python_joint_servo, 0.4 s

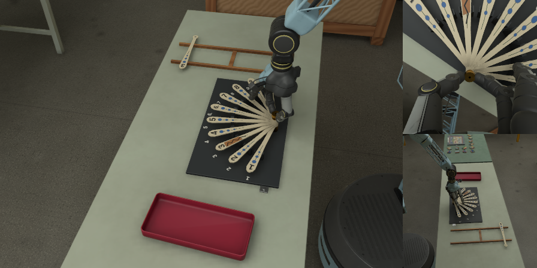R joints -8 25 -16 125 11 32 55, 574 -49 78, -1 -1 -100, 32 -95 1, 19, tips 0 -23 175, 30 101 174, 0 20 178, -30 103 174. Torso joints 506. Camera 855 937 1008, -3 -70 -71, -100 8 -4
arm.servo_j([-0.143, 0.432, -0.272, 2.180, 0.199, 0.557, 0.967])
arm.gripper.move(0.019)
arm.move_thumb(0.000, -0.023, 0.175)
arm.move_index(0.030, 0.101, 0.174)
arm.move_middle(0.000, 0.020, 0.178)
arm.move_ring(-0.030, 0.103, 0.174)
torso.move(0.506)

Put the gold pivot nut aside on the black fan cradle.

arm.servo_j([0.046, 0.419, -0.059, 2.181, 0.053, 0.545, 0.298])
arm.gripper.move(0.005)
arm.move_thumb(0.000, -0.010, 0.171)
arm.move_index(0.030, 0.098, 0.174)
arm.move_middle(0.000, 0.000, 0.169)
arm.move_ring(-0.030, 0.108, 0.171)
